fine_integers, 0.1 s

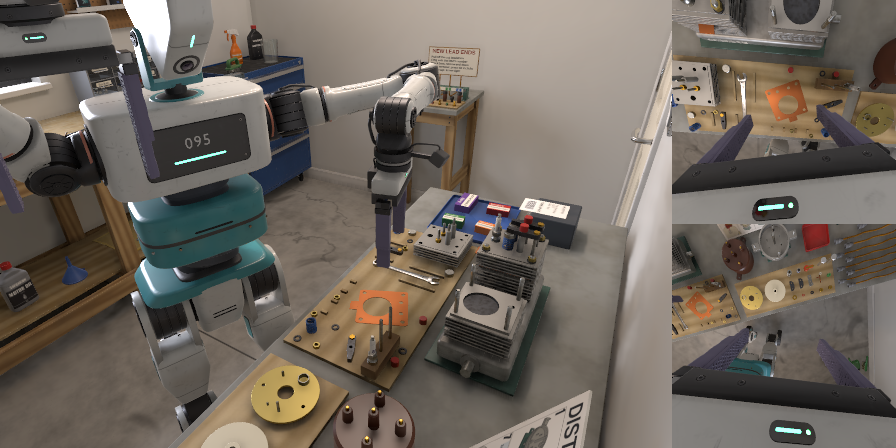R 420 -200 461, 0 0 -100, 0 -100 0, 128. L 385 276 176, -1 0 -100, 60 -80 -1, 119. Base. Camera 953 -205 652, -73 46 -50, 55 83 -5
42013,-19981,46060,-31402,20,-21,12800,38539,27635,17582,-29742,-9911,89,11900,0,0,0

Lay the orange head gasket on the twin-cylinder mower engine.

42007,-19995,46067,-31404,16,-22,12800,37881,26665,11082,-29178,-11599,-21,11900,-6,0,0
